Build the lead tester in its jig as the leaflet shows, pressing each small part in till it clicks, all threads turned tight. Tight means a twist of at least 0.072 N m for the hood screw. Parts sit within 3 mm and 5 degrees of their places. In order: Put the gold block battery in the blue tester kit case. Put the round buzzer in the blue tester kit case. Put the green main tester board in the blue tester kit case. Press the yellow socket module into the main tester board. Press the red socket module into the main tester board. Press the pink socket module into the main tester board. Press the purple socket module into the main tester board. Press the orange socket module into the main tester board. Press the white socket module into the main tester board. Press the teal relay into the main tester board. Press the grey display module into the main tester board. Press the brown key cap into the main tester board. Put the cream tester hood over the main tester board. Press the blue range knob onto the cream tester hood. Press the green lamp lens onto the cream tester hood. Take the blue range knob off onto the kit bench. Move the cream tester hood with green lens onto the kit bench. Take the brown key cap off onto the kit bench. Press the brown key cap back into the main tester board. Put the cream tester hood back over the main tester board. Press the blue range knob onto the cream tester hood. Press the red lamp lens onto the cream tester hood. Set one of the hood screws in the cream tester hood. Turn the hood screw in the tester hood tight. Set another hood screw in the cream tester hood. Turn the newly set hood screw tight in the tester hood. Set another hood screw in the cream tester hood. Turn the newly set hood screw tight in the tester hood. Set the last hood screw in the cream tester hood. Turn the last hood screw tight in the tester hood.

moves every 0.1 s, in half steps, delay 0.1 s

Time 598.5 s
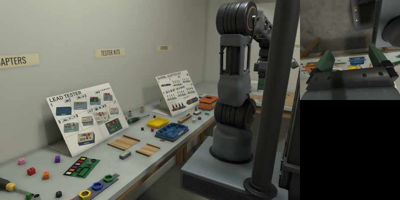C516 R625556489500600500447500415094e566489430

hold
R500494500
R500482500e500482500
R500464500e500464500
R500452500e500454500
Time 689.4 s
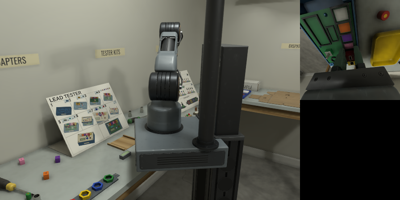C516 R529626554500600501419500558023e524497523

hold
hold
hold
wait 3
R480480496
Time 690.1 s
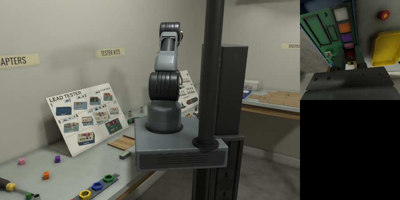C516 R529626554500600500419500558028e524497523

R458460493500498500500
R429460482500494500500
R408472471500488502500
R395482462498478502500
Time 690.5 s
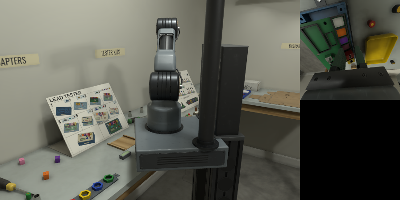C516 R519619551500600500417500556028e515491518

R395486458498468502510
R397490456498456504500
R397492456498450504500
R395492454498448504500
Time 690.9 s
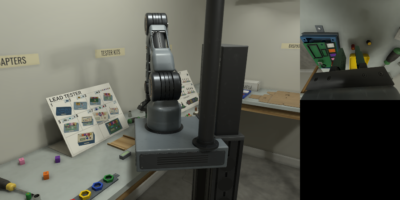C516 R494616542499600499404499528038e502487512

R395490452498446506500
R398490450500446506500
R400492446500446506500
R402492440500448506500
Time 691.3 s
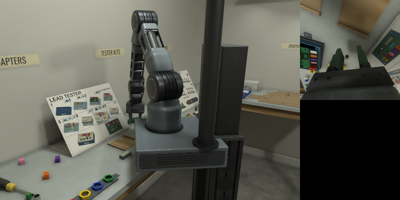C516 R472614531497600498401496489038e490486505

R405492436500448506500
R407492433500446506500
R409492429500446506500
R414492425499446508500
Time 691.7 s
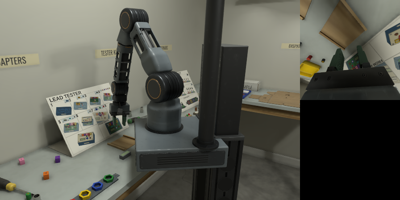C516 R453612517494600496412493453038e480485496

R416492423499446508500
R416492421500446506500
R416492421500448506500
R416492421501448508500
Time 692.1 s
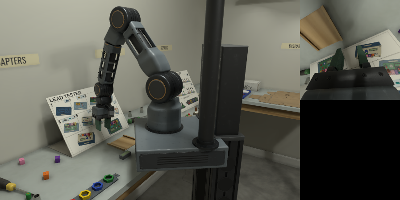C516 R435611501492599494437490423038e473485486

R418492421501446508500
R418494419501446508500
R420494420501448508500
R420494418501448508500
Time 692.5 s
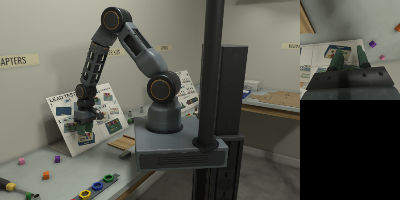C516 R418609484490599492471489405038e466488477

R420494418501446508500
R420496418503446508500
R418498421503448510500
R411502431503448510500
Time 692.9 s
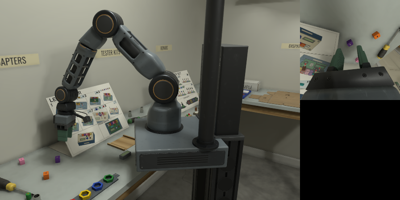C516 R401608467488599490510491401038e459492468

R406508443503448510500
R399516462503448510500
R393524484503448510500
R395532508505454508500
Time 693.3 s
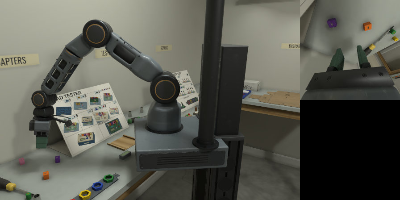C516 R380611458486598487546495412038e449505464

R400538524503462508500
R411540531502472506500
R423540532502482506500
R446540530
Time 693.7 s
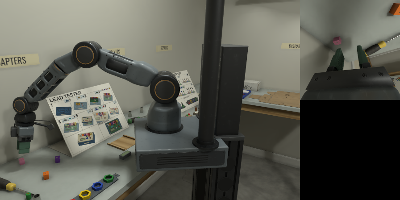C516 R361619464485598486565499424038e440524467

R468536526
R485522517
hold
hold
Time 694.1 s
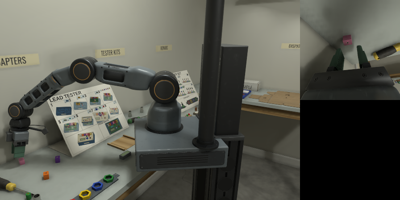C516 R357624467484598486565500424038e438533469

hold
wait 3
R498500498
hold
hold
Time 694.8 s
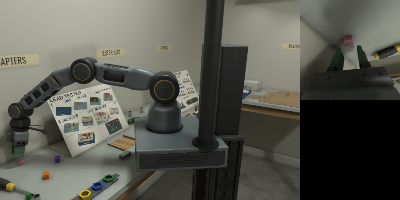C516 R356624467484598486565500424038e438533469

hold
R500522502
R500544502500500498500
R500548502
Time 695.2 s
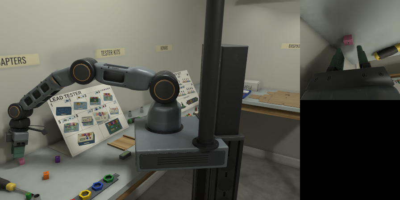C516 R356627467484598486565500424038e437537469

R498534502
R500518500
R500506500
hold
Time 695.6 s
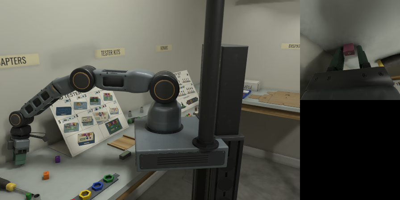C516 R356633467485598486565500424038e436541469

hold
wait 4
R502500502502502500462
hold
hold
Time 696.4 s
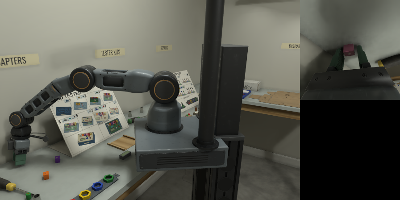C516 R356633467484598487564500423038e436540469

R500498500
hold
hold
hold
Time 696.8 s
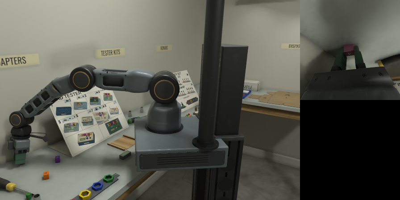C516 R356633467484598487564500423023e436540469

hold
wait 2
R502470500
R506438496
R529424484
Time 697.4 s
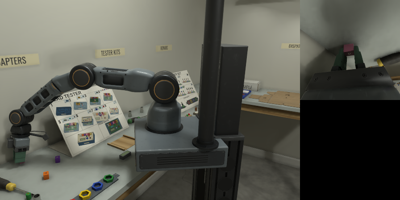C516 R358625467484598487564501423023e437534469

R556432472500498500500
R579452464
R593474465498496500500
R602492482498496498500
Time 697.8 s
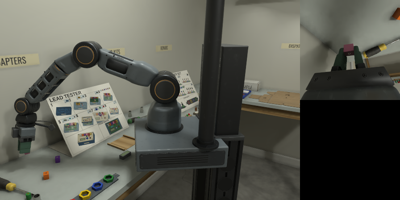C516 R372616460483598487565501424023e445512466

R606496502500496498500
R604498524500496498500
R599500540500494500500
R596502552
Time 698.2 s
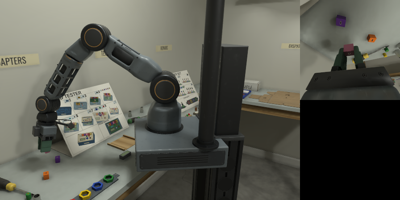C516 R394615464484598486568501427023e453499468

R594502555500496498500
R592502557500494498500
R592500559500494500500
R592500561500496500500
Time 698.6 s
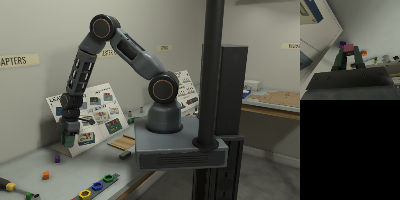C516 R417615478485598485571501429023e461492475

R590500561500496500500
R587500563500496498500
R587500565500496498500
R589500565500496500500
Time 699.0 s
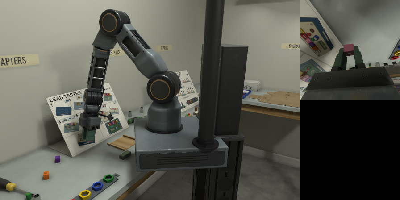C516 R434615489486598485572500431023e469488484

R589500565500494500500
R589500563
R589502563500496500500
R589502563502496500500
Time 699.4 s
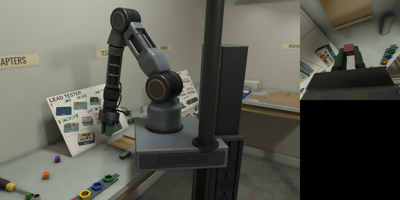C516 R453615502486598484575500434023e479485495

R589502563502494498500
R591504563
R591506563500496498500
R594506561500496500500
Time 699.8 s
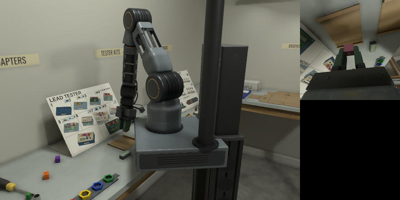C516 R472615515486598484577500436023e490485504

R594506561500494500500
R594506561500494498500
R592506561
R594506561500496498500
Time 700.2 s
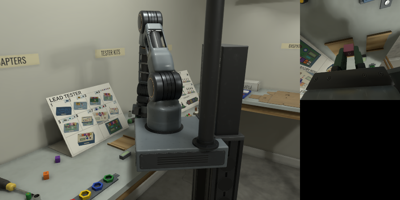C516 R492616527487598483579500439023e504487512

R594506561500494498500
R593506563
R592506561500498498500
R586506557
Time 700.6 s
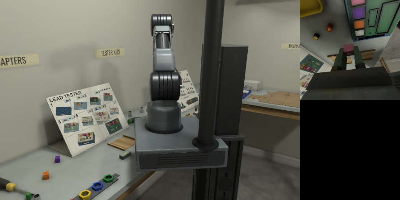C516 R513618541487598482581500441023e516490517

R576506550500498498500
R561504541
R544502531
R523502518502500500500
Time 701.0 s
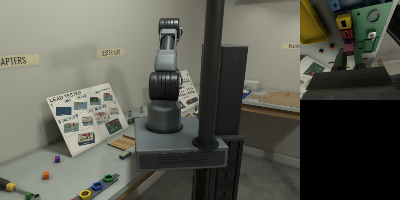C516 R524618548488598482581500442023e524494520

hold
hold
R500500500
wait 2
R496508496
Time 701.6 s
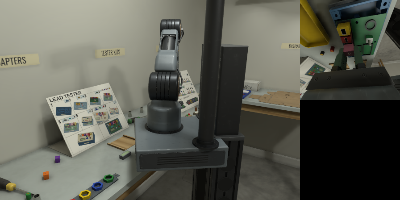C516 R525619549487598483581500442023e525494520

R492516493500500498500
R494518496
R498516498
R500510500
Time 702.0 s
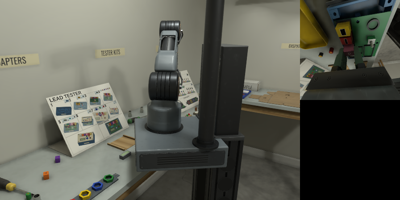C516 R524622548488598483581499442023e524496522

hold
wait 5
R500502500
R502506500
R502508500
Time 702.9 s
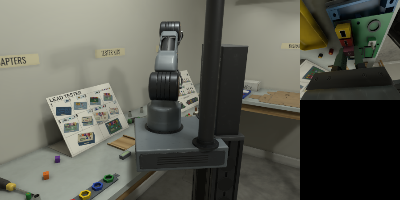C516 R524623548488598483581500442023e524497523

R502510500
hold
R500500500
hold
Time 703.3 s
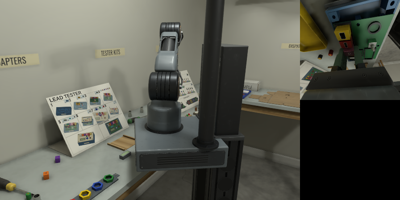C516 R525624548489598483581499442023e525498523

hold
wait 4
R498498500
hold
R498502500
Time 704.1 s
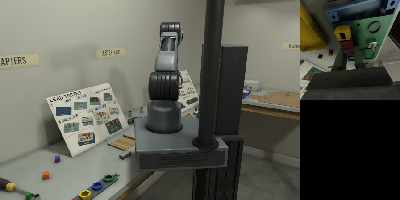C516 R524623548488598483581500442023e524497523

R498504500
R500500500
hold
R500502500
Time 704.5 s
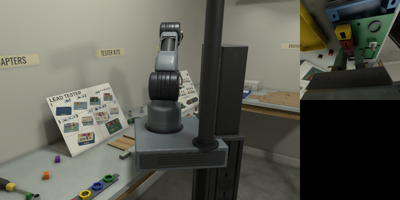C516 R524624548488598483581500442023e524497523

hold
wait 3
R498502502
R498500502
R500500504
